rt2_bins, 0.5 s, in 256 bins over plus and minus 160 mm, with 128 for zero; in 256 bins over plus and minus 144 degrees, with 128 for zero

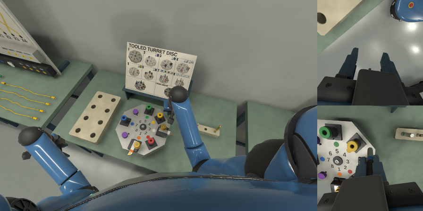R 455 -155 1032, 18 2 -98, -25 -97 -6, 15. L 375 424 973, 0 0 -100, -97 -25 0, 52. Base. Head -11 58. Camera 97 -14 1718, 52 -10 -85, -20 -98 0

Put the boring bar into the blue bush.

0 155 234 139 130 130 128 235 128 128 128 128 128 128 115 128 128 128 128 128
